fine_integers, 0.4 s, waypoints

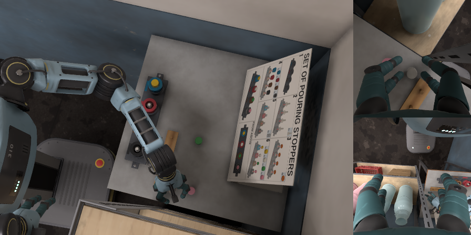R 234 -135 347, 0 0 -100, 0 100 0, 112, tips 19 -66 131, 19 66 131, -19 66 131, -19 -66 131. L 545 10 44, 20 -38 -91, -89 -46 0, 37, tips 19 27 131, 19 -27 131, -19 -26 131, -19 27 131. Base. Camera 573 -37 1295, -5 24 -97, 99 16 -1
23401,-13478,34746,-15,-31401,8,11170,1857,-6589,13114,1857,6577,13118,-1857,6577,13118,-1857,-6574,13120,54483,981,4448,24517,-14818,5443,3747,1857,2668,13141,1857,-2699,13123,-1857,-2614,13093,-1857,2688,13146,0,0,0

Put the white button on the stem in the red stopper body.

23404,-13477,34746,-15,-31388,32,11170,1857,-6583,13117,1857,6567,13123,-1857,6567,13123,-1857,-6567,13123,54517,1085,2989,24500,-14813,5468,3740,1857,2668,13138,1857,-2707,13118,-1857,-2596,13041,-1857,2765,13162,3,-5,2
